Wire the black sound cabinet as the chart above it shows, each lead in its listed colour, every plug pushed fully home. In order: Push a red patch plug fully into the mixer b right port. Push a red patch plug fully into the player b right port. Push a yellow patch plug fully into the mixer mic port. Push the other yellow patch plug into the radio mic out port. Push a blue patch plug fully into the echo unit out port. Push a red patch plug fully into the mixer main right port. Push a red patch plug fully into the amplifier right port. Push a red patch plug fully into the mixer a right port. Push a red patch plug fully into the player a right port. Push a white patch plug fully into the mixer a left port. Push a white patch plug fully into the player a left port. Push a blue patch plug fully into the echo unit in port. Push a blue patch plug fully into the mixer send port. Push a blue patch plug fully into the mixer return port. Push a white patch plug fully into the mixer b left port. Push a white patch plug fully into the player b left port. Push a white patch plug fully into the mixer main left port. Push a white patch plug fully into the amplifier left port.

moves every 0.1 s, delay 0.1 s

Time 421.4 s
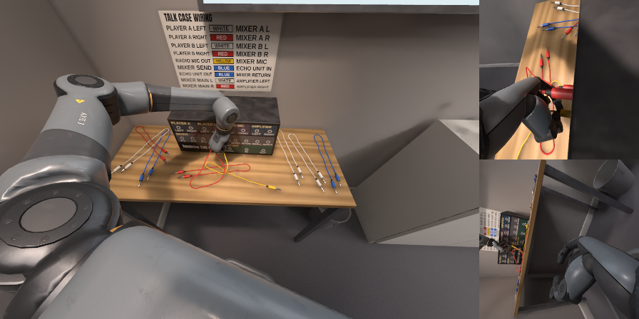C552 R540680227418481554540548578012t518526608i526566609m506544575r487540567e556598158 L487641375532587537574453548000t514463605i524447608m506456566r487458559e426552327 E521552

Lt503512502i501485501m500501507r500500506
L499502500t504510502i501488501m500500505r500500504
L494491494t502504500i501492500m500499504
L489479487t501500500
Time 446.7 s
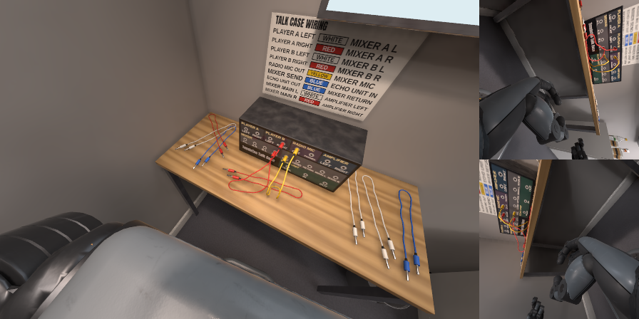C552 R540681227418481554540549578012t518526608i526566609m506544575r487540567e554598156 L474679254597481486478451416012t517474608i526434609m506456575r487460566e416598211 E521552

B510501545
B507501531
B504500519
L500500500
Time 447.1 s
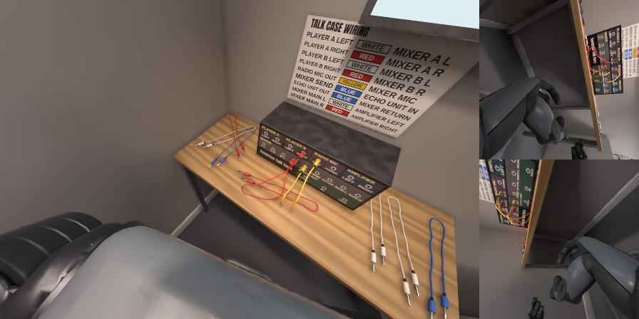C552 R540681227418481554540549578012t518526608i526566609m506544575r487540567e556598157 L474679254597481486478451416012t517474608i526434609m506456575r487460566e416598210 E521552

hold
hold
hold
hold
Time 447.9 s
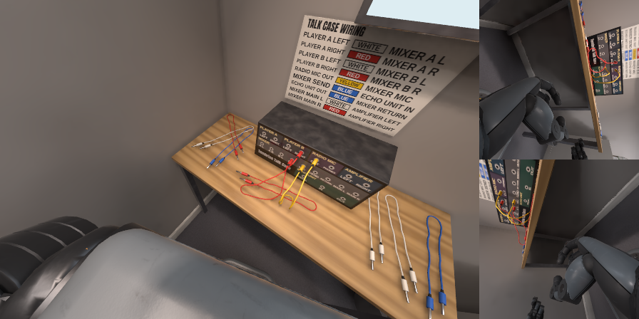C552 R540681229415481550536549580012t518526608i526566609m506544575r487540567e560598161 L473679252598480491482451415012t517474608i526434609m506456575r487460566e418598205 E518552

E390500
E388500
E405500
E438500
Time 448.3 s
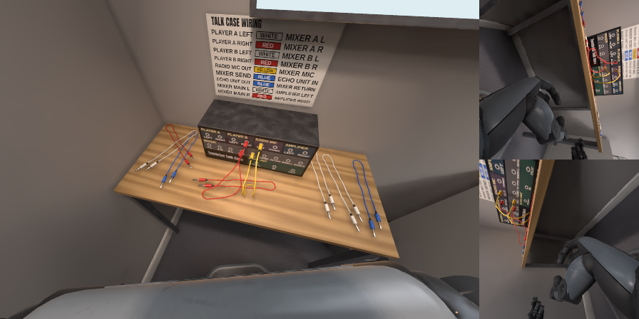C552 R539681245402481509498549587012t518526608i526566609m506544575r487540567e586598191 L468679237592480534521451415012t517474608i526434609m506456575r487460566e438598171 E493552

hold
hold
hold
hold
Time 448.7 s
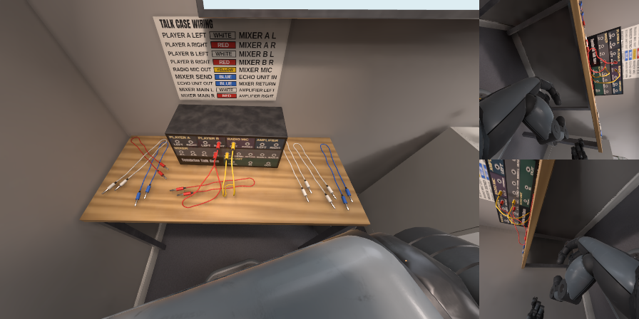C552 R536681250402481493485549586012t518526608i526566609m506544575r487540567e591598204 L468679231586480548534451420012t517474608i526434609m506456575r487460566e449598161 E484552

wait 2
R517498496505497497500
R535496493511494493500
R552493493517491490500
R562489497522488489500
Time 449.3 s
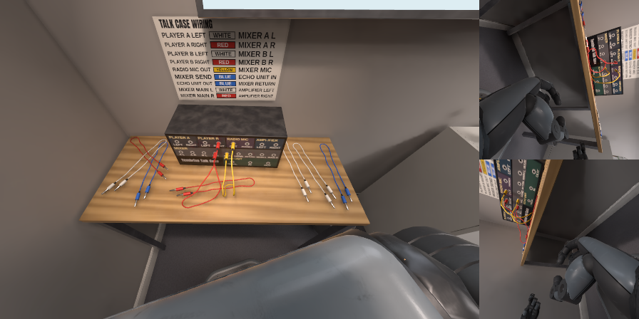C552 R546680248402489485482540590012t518526608i526566609m506544575r487540567e598595206 L468679231586480548534451420012t517474608i526434609m506456575r487460566e449598161 E484552

R567484505524486489500
R566479515525485490500
R562475527526484491500e526489524
R556473537526484493500
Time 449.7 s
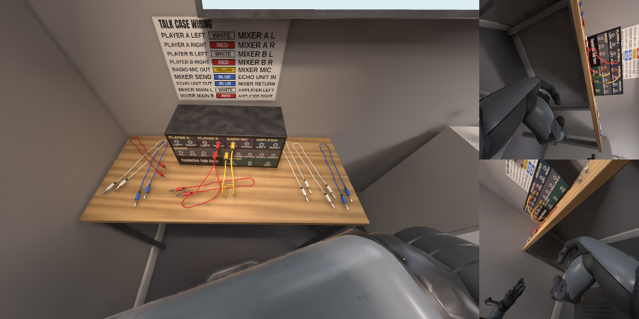C552 R571674250406511468469514594012t518526608i526566609m506544575r487540567e607590213 L468679231586480548534451420012t517474608i526434609m506456575r487460566e449598161 E484552

R548471547525483494500
R541469556524482494500
R531469562522482494500
R524469565519483494500
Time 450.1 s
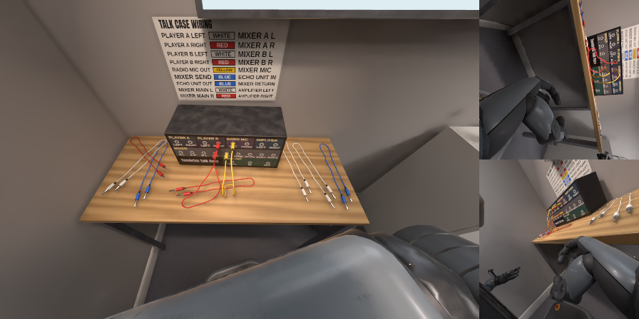C552 R595662272421538453443482580012t518526608i526566609m506544575r487540567e620585231 L468679231586480548534451420012t517474608i526434609m506456575r487460566e449598161 E484552

R517470567517484492500
R513472569515485489500
R511474569514487485500
R513475569513490481500
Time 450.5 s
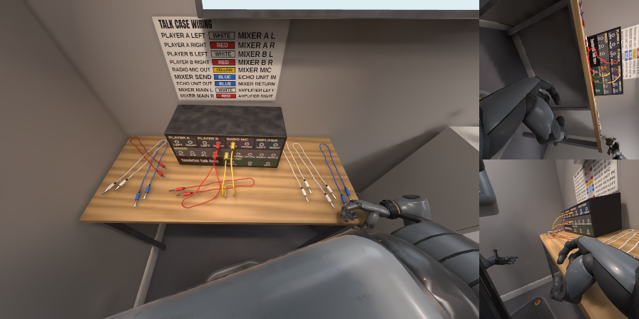C552 R602651297437557448426473561012t518526608i526566609m506544575r487540567e624583246 L468679231586480548534451420012t517474608i526434609m506456575r487460566e449598161 E484552

R518477567512493477500e504481539
R524478565512495473500e503479537
R532481557512498472500
R535482548511500474500
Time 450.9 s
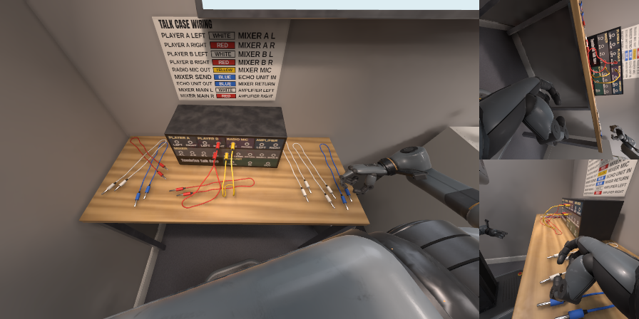C552 R613641330472585456412494546012t518526608i526566609m506544575r487540567e626572268 L468679231586480548534451420012t517474608i526434609m506456575r487460566e449598161 E484552

R523489528507501483500
R508500509
R500518499
R499531499
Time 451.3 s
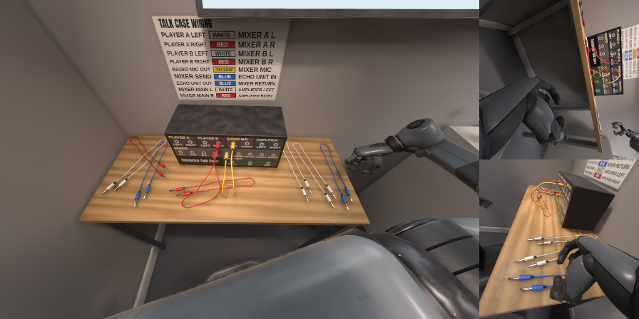C552 R621639340489593464412508547012t518526608i526566609m506544575r487540567e626569272 L468679231586480548534451420012t517474608i526434609m506456575r487460566e449598161 E484552

R500534500
R500530500
R499524500
R499518500
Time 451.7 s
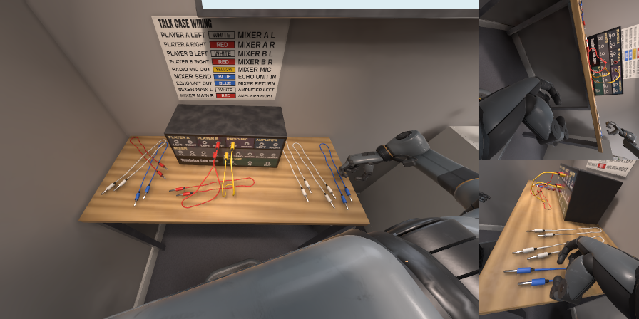C552 R621653340489592464412508547012t518526608i526566609m506544575r487540567e622577274 L468679231586481548534451420012t517474608i526434609m506456575r487460566e449598161 E484552

R500509500
hold
R500500500
hold
hold
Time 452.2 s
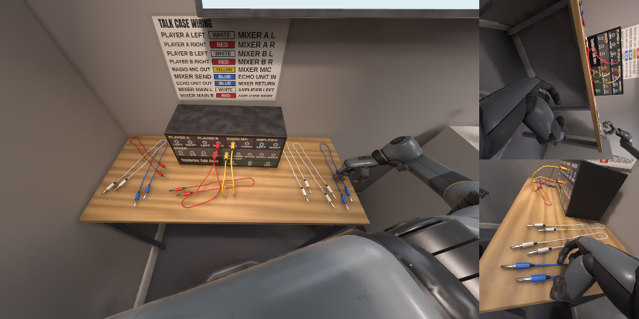C552 R621656340489593464412508547012t518526608i526566609m506544575r487540567e622579275 L468679231586480548534451420012t517474608i526434609m506456575r487460566e449598161 E484552

R500502498
R500503497
R499504496
R499504496
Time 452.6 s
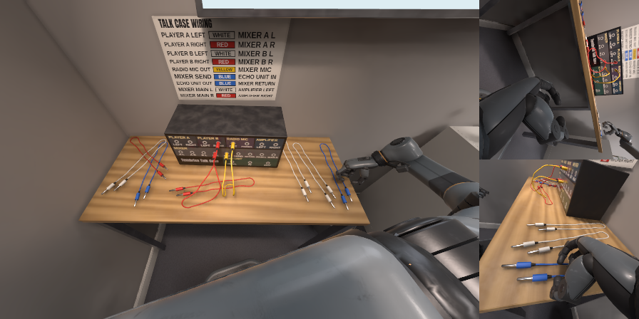C552 R621657339489593464412508547012t518526608i526566609m506544575r487540567e622579275 L468679231586480548534451420012t517474608i526434609m506456575r487460566e449598161 E484552

R500505496
R500504497500501500500
R500504497
R499505497
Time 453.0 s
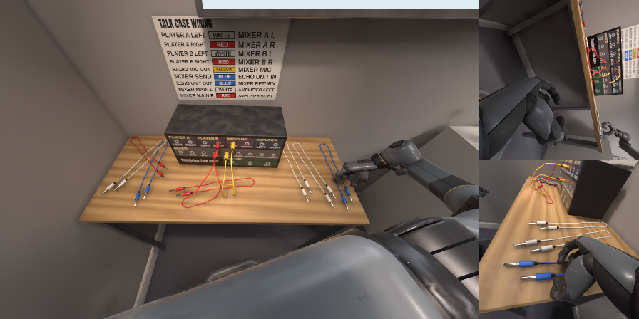C552 R621659338489593464412508548012t518526608i526566609m506544575r487540567e622579273 L468679231586480548534451420012t517474608i526434609m506456575r487460566e449598161 E484552

R499506496
R500505497
R500505498
R500505499
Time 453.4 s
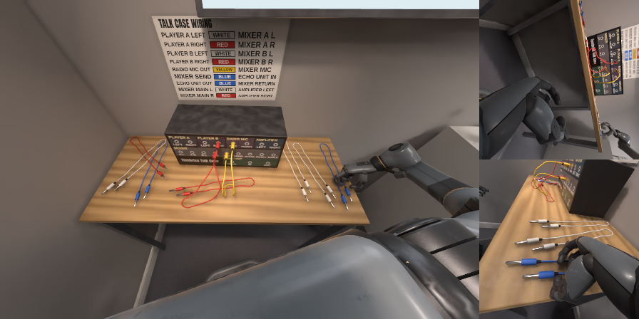C552 R621661337489593464412508548012t518526608i526566609m506544575r487540567e622580273 L468679231586480548534451420012t517474608i526434609m506456575r487460566e449598161 E484552

R500506499
R500506500
R500506500
R500505500
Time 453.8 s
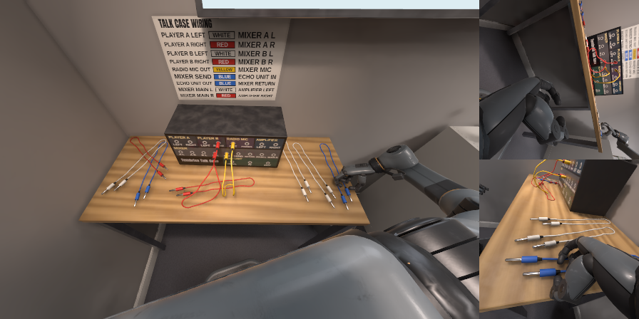C552 R621664336489593464412508548012t518526608i526566609m506544575r487540567e621582273 L468679231586480548534451420012t517474608i526434609m506456575r487460566e449598161 E484552

R500505500
R500500500
Ri500500501
hold
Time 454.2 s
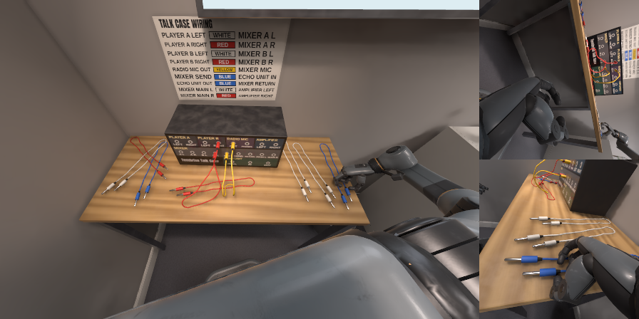C552 R621664336489593464412508548013t518526608i526566609m506544575r487540567e621582274 L468679231586480548534451420012t517474608i526434609m506456575r487460566e449598161 E484552

hold
hold
hold
hold
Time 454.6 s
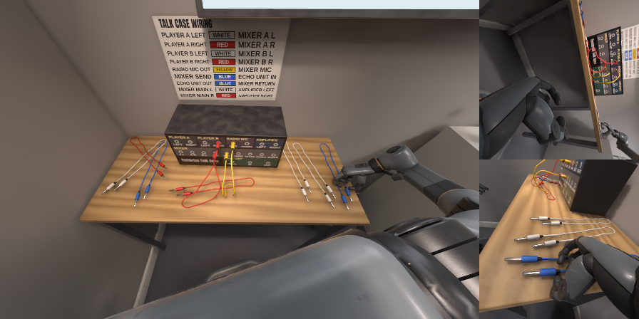C552 R621664336489593464412508548012t518526608i526566609m506544575r487540567e621582274 L468679231586480548534451420012t517474608i526434609m506456575r487460566e449598161 E484552

R500501500
R500502500
hold
R500503500
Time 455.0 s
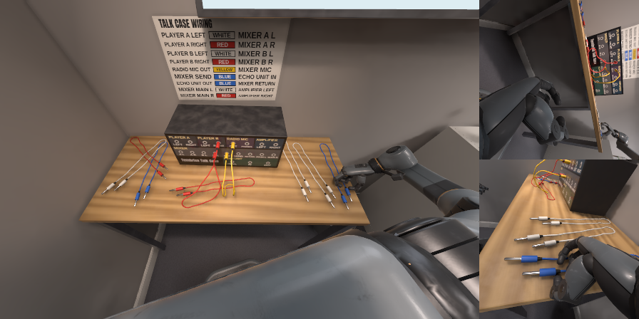C552 R621664336489593464412508548012t518526608i526566609m506544575r487540567e621582274 L468679231586480548534451420012t517474608i526434609m506456575r487460566e449598161 E484552

hold
hold
Rt499501500
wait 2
Rt500504500i500496500
R500502500t500505500i500495500
R500501500
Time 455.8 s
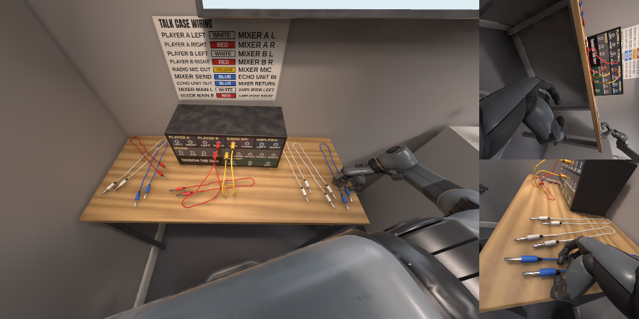C552 R621664337488593464412508548010t517528607i526565609m506544575r487540567e621582274 L468679231586480548534451420012t517474608i526434609m506456575r487460566e449598161 E484552

Ri500495500
Ri500495500
Rt500501500i500495500
Rt500502501i500495500
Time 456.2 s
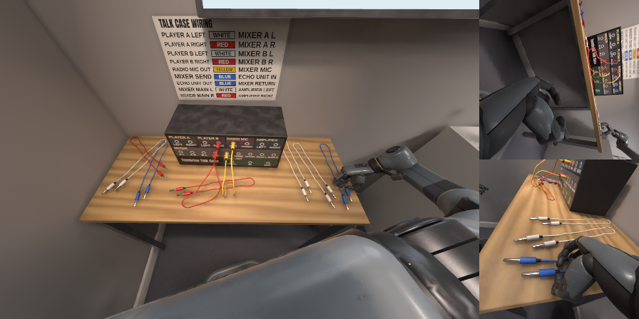C552 R621664337488593464412508548003t517532607i525559609m506544575r487540567e621582274 L468679231586480548534451420012t517474608i526434609m506456575r487460566e449598161 E484552

Rt500503501i500495500
Rt500504500i500495500
R501501499t500504500i500495500
Rt500504500i500495500
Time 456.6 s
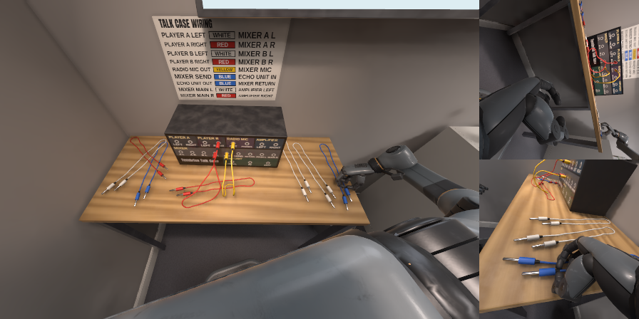C552 R621664337489593464412508548000t518535608i525555609m506544575r487540567e621582274 L468679231586480548534451420012t517474608i526434609m506456575r487460566e449598161 E484552

Rt500500499i500498499
Rt500506497i499493496m500500498r500500498
Rt501510495i499489493m500500497r500500497
Rt502512494i499488492
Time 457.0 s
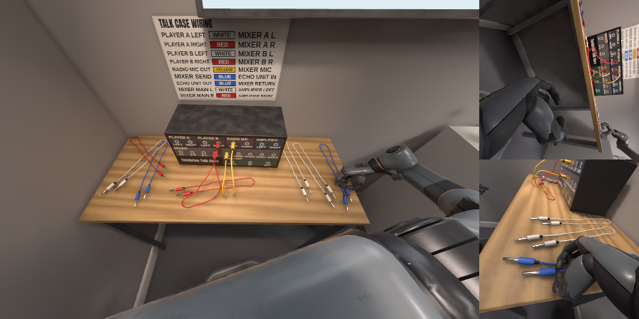C552 R621664336489593464412508548000t517536607i524552609m506544573r487540565e621582274 L468679231586480548534451420012t517474608i526434609m506456575r487460566e449598161 E484552

R500500500i499489493m500500497r500500497
Rm500500497r500500497
Rt501509496i499491495m500500497
Rt501506498i500495497m500500497r500500497
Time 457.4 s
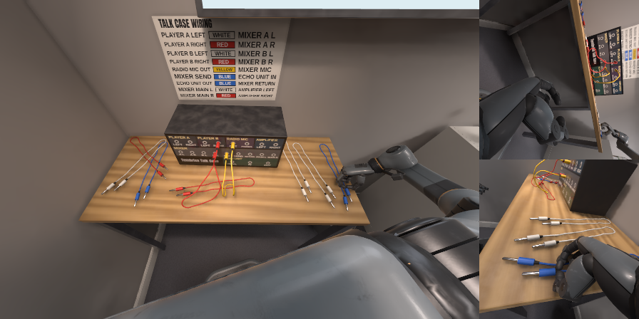C552 R621664336489593464412508548000t517536607i524552609m506544569r487540562e621582273 L468679231586480548534451420012t517474608i526434609m506456575r487460566e449598161 E484552

R500496500t501505498m500500497
R500484500m500500497r500500497
R500470501m500500497r500501498
R500456503m500500497r500501498
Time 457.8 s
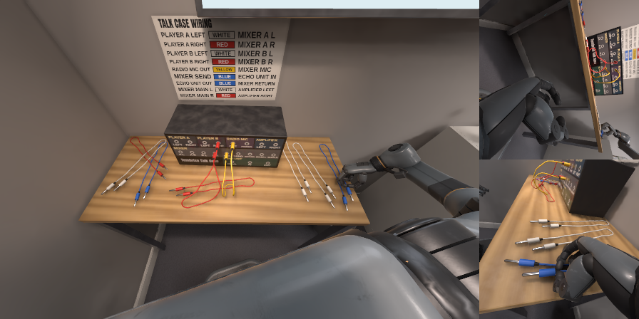C552 R621657336489593464412508548000t517536607i524552609m506544566r487540558e623577271 L468679231586481548534451420012t517474608i526434609m506456575r487460566e449598161 E484552

R500448505m500501498
R500443508t501507497i499493496r500501499
R500443510t501508496i499492495
R500443511500498501500t502509496i500491495r500501499
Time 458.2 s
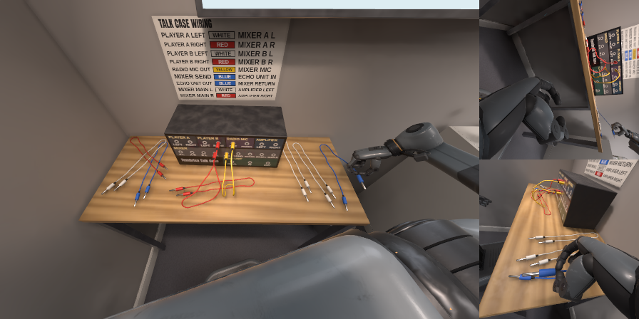C552 R621634340489593464413508548000t517536607i524552609m506545564r487542557e627563270 L468679231586480548534451420012t517474608i526434609m506456575r487460566e449598161 E484552

R499445511500493500500t502510495i499490494r500501499
R498450509500485500500t502512495i499489493
R496455508500478500500
R494458508500475497500
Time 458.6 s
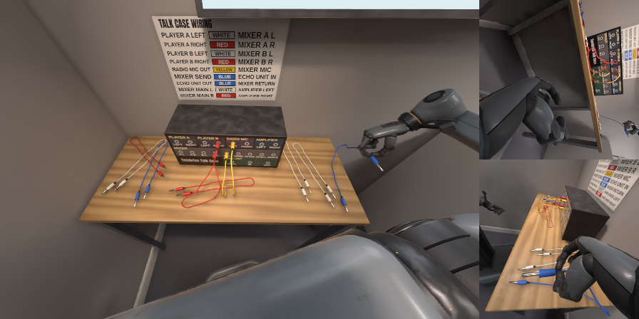C552 R621614344495593464406508533000t517536607i524551609m506545564r486543556e627555274 L468679231586480548534451420012t517474608i526434609m506456575r487460566e449598161 E484552

R491459507501476495500t502512494
R488459505502476494500t502510495i499491494
R485461504503476493500t502506497i500494496m500500499
R481462504504476493500i500494497
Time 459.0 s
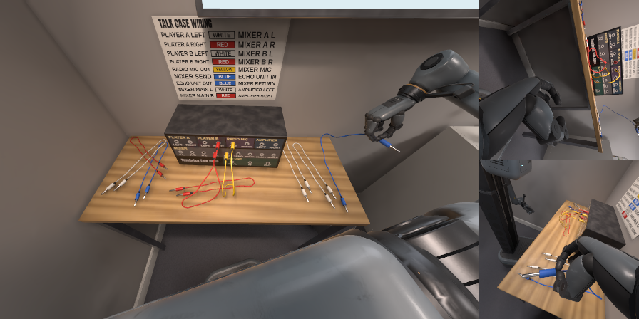C552 R617597347515594468401515498000t516537607i524551609m506545564r486543556e624548281 L468679231586480548534451420012t517474608i526434609m506456575r487460566e449598161 E484552

R477465503504476494500
R474468502505477494500e495486507
R470471501505477494500e495485505
R467474500506476495500i500493496e496489504
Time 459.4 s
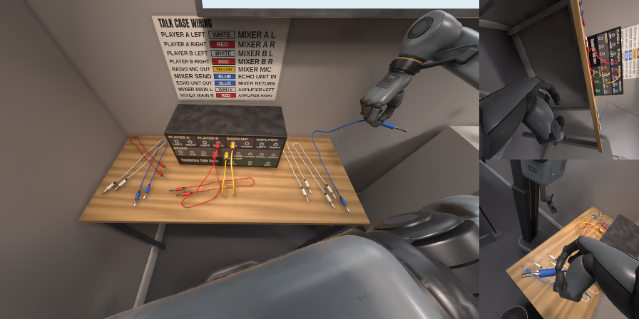C552 R607582348533593483410526465000t516536608i524552610m506545563r486543556e621541285 L468678231586480548534451420012t517474608i526434609m506456575r487460566e449597161 E484552

R464478499506476497500t502508497i499492495m500500501e497496505
R462483498506477497500t502509496i499491494e497498506
R461488497507477497500t502510495i499490493e496496507
R459494495507476498500t502512494i499489492e496495506
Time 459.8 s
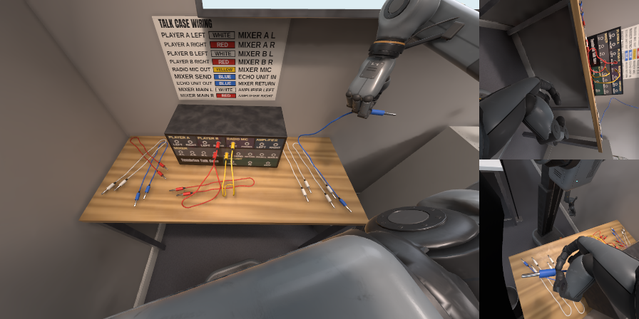C552 R590573349541591509432536436000t516537608i524551609m506545564r486543556e619538288 L468679231586480548534451420012t517474608i526434609m506456575r487460566e449598161 E484552

R459500494507476498500t503512494i499488492
R460505493507476499500
R461511493507476500500i499489493e497503507
R463516493508477500500e498501505
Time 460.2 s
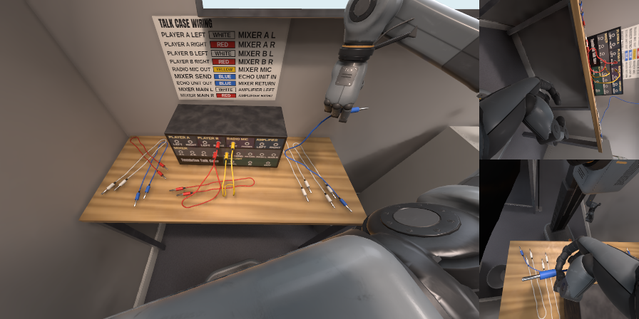C552 R574574347537588530457544422000t516537607i524551609m506545564r486543556e618539291 L468679231586480548534451420012t517474608i526434609m506456575r487460566e449597161 E484552

R465519492508477500500e498503505
R467522491507476501500
R469524491507476502500t503510495i499490494
R471527491507476503500t503507497i500493496m500500501r500500501
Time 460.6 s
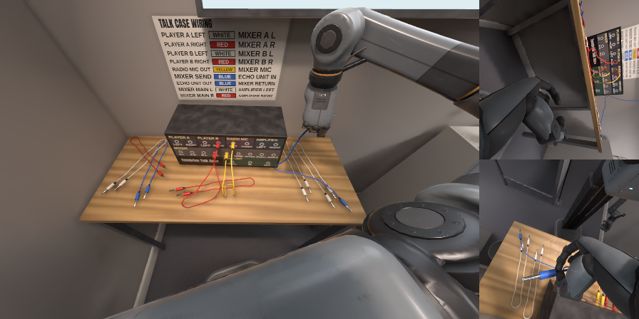C552 R559582344522583550486554417000t516537607i524551609m506545564r486543556e617540293 L468679231586480548534451420012t517474608i526434609m506456575r487460566e449598161 E484552

R473529491507476503500t502504498i500496497m500499502r500499502
R476531492507476504500m500499504r500499504
R479533492506476504500
R482534492506476505500t502505498m500500503r500499503e505508492
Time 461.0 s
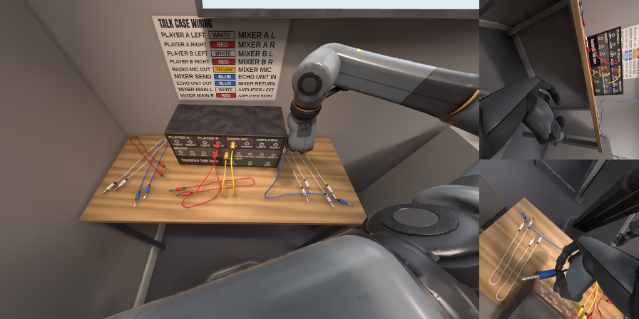C552 R547596341498578563512563423000t516536608i524551609m506544567r487542559e617543294 L468679231586480548534451420012t517474608i526434609m506456575r487460566e449598161 E484552

R484536493505476505500m500500502e506504491
R488538493505476505500i500495498m500500502r500500502e507500488
R491539493504476505500r500500501e506500488
R493541493502475503500
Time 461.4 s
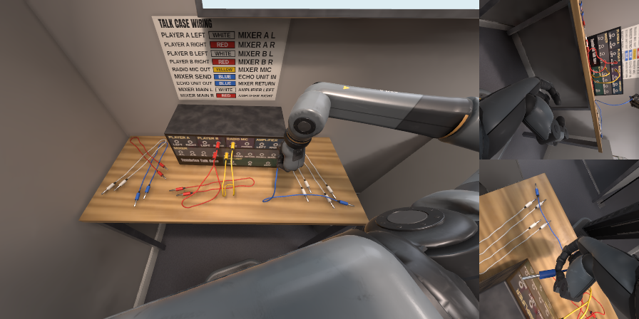C552 R539613337466571562535571439000t516536608i524551609m506544569r487541562e620546289 L468679231586480548534451420012t517474608i526434609m506456575r487460566e449598161 E484552

R496542495502475501500
R497543496501475500500
R497545495501478500500
R497550496501486500500
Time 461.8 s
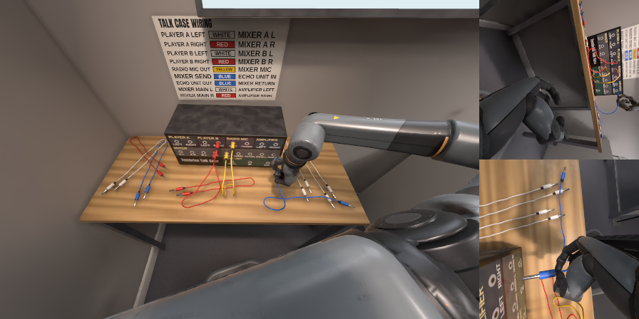C552 R536632334445569547554572457000t516536608i524551609m506544570r487541562e621553288 L468679231586481548534451420012t517474608i526434609m506456575r487460566e449597161 E484552

R497551497502494500500
R497547500
R499541503
R500532506
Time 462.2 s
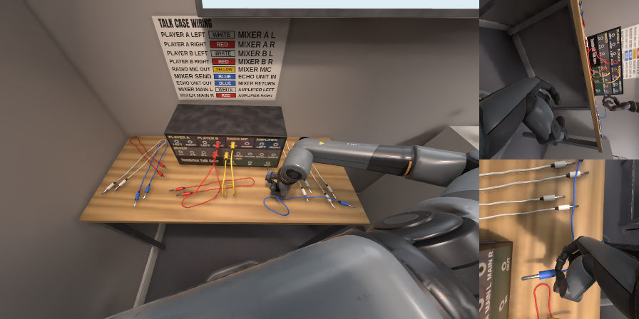C552 R535650334442568545556573461000t516536608i524551609m506544570r487541562e619565289 L468679231586481548534451420012t517474608i526434609m506456575r487460566e449597161 E484552

R500522506501500499500
R500510503
hold
hold
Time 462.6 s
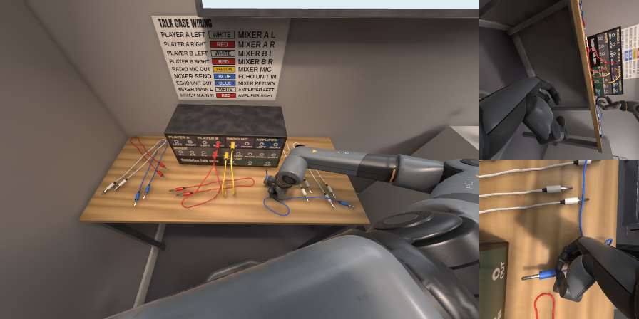C552 R535658335443568545557573462000t516536608i524551609m506544570r487541562e617572290 L468679231586481548534451420012t517474608i526434609m506456575r487460566e449597161 E484552

Rm500500499r500500499
Rm500500498
R500500501r500501498
R500499503498502500500
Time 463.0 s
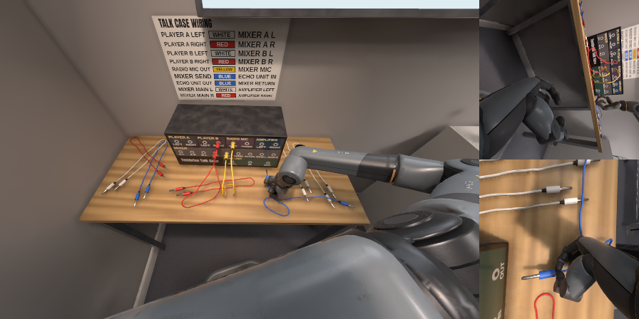C552 R535658335443568546557573462000t516536608i524551609m506544568r487541561e618572290 L468679231586480548534451420012t517474608i526434609m506456575r487460566e449597161 E484552

R501497507496504501500
R501496510495505501500
R501497511494505501500
R500497512494504501500
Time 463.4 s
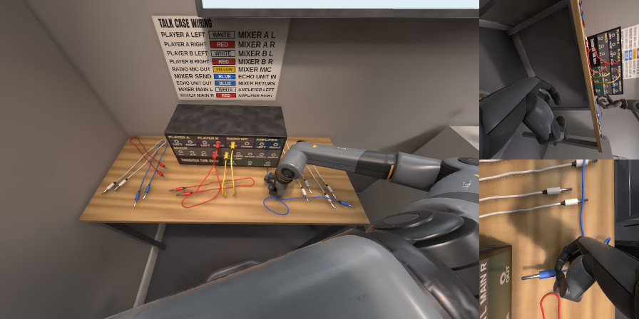C552 R535657339445571544553571453000t516536608i524551609m506544568r487542560e616573292 L468679231586480548534451420012t517474608i526434609m506456575r487460566e449597161 E484552

R501496511496503500500
R501496510
R500498509
R500499509
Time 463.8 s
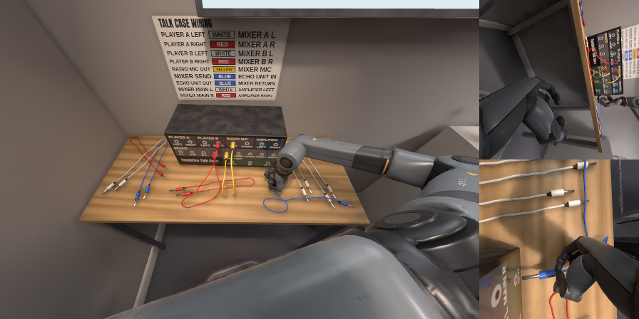C552 R535656344446573543552569449000t516536608i524551609m506544568r487542560e615574293 L468679231586480548534451420012t517474608i526434609m506456575r487460566e449597161 E484552

R500499508
R500497506502506500500
R500495504505513498500
R499495502505511498500
